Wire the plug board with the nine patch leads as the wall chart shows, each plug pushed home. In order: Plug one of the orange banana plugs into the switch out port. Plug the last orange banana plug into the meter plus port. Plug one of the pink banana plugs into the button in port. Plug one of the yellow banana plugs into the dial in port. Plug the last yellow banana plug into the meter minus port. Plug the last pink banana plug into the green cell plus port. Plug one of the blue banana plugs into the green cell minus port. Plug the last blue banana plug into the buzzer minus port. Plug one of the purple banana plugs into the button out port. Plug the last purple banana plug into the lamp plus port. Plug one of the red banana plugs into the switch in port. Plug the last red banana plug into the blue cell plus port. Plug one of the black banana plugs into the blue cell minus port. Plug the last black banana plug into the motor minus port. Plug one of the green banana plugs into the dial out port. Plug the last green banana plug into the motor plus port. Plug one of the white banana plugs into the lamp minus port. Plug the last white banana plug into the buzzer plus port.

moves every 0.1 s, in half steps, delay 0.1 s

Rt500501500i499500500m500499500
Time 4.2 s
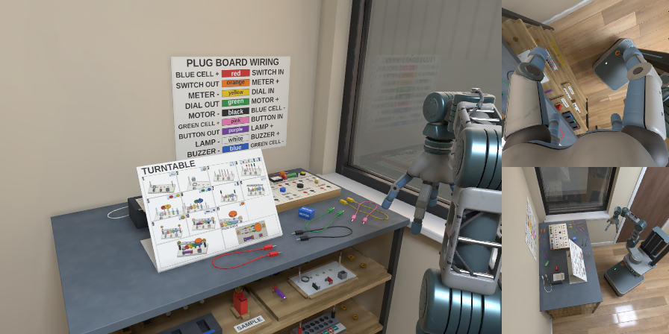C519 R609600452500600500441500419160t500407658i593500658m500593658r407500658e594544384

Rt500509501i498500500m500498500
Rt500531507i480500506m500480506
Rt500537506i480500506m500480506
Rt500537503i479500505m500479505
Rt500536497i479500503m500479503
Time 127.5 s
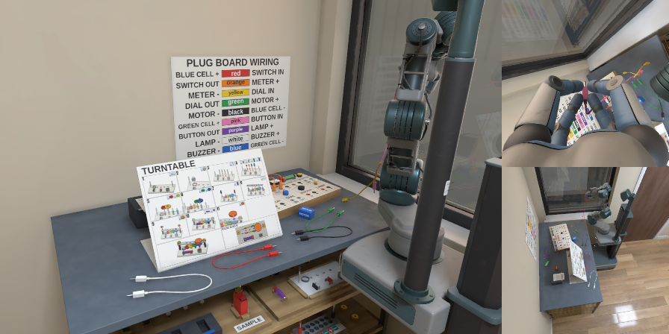C519 R629533545503566575423550460016t500482658i518500657m500518657r482500657e600548480

hold
hold
hold
hold
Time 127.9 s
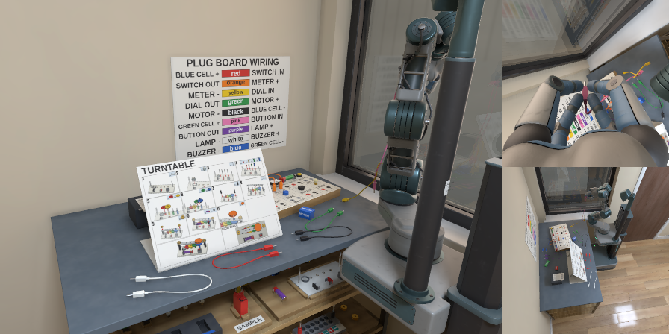C519 R629533545503566575423550460016t500482658i518500657m500518657r482500657e600548480

R488514502
R476530504
R463538505
R463540505
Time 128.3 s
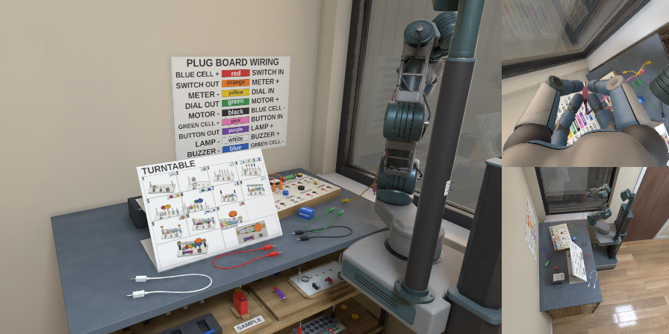C519 R626536545503566575423550460016t500482658i518500657m500518657r482500657e598549478

R465542504e504514441
R466544506e528520435
R470544511e543522442
R478542521e550522461
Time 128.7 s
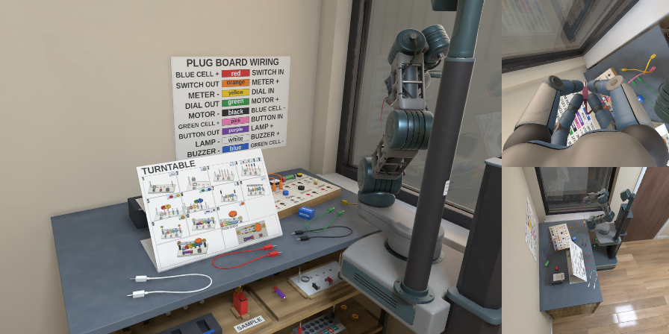C519 R619545546502566576423549460016t500482658i518500657m500518657r482500657e599552466

R493536534
R507530542
R521524546
R530518542e574500539
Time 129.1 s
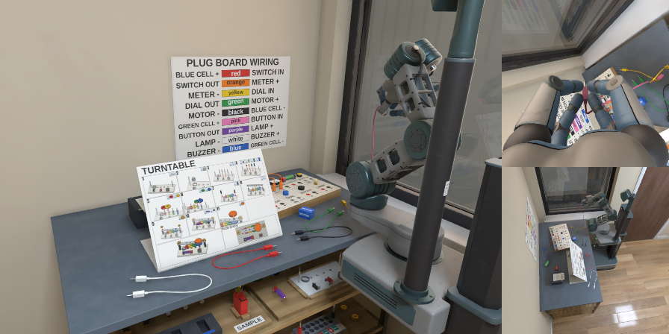C519 R617553553503566575423550459016t500482658i518500657m500518657r482500657e611556462

R539512537e572498540
R545508531e563500535
R551504524
R554502519
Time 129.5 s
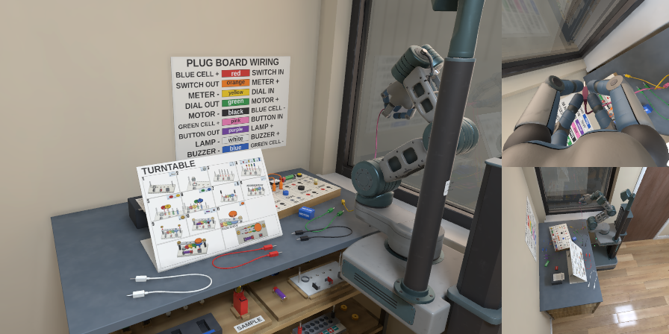C519 R624556561503566575423549459016t500482658i518500657m500518657r482500657e626556470

R554500508
R554500497e534508494
R553498487e524510483
R550498480e518512479
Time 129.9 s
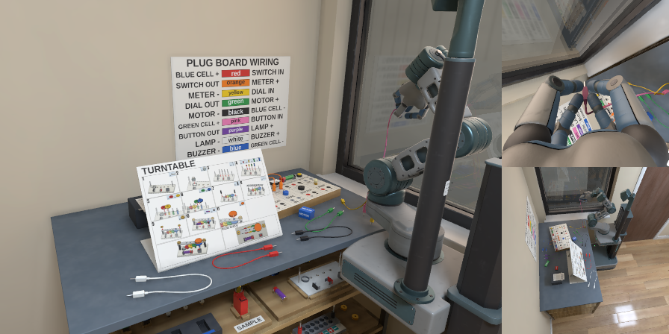C519 R636557563503566575423550460016t500482658i518500657m500518657r482500657e636557472

R541498477
R531498480
R516498490
hold
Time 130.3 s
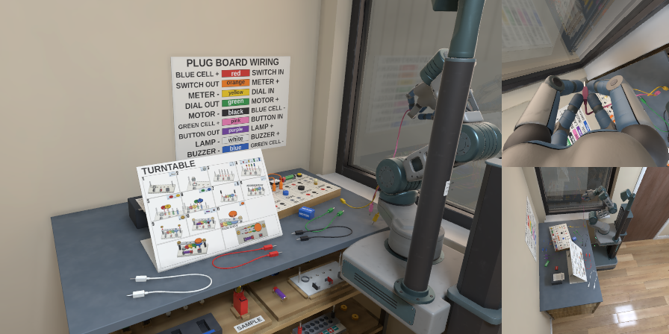C519 R644556559503566575423550460016t500482658i518500657m500518657r482500657e639559468

hold
hold
hold
hold
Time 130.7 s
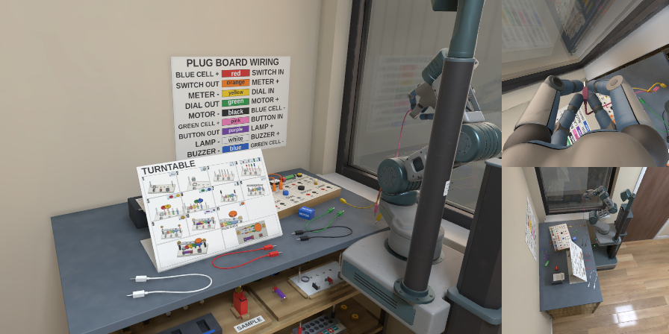C519 R645556558503566575423550460016t500482658i518500657m500518657r482500657e639559468

R500500500
hold
hold
hold
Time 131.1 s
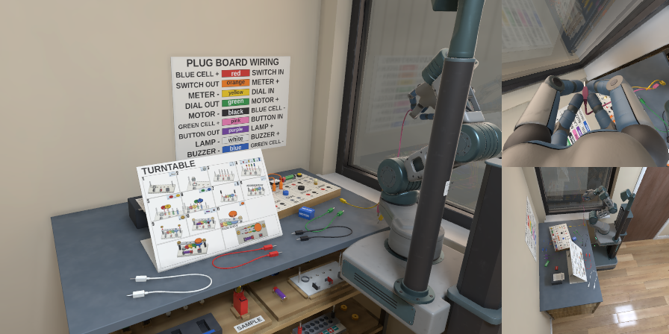C519 R645556558503566575423550460016t500482658i518500657m500518657r482500657e639559468

hold
hold
hold
hold
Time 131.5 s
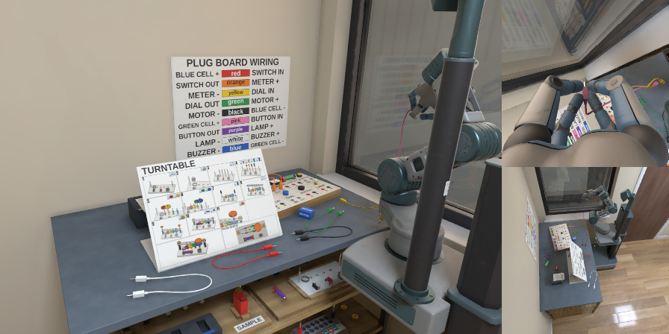C519 R645556558503566575423550460016t500482658i518500657m500518657r482500657e639559468

hold
hold
hold
hold
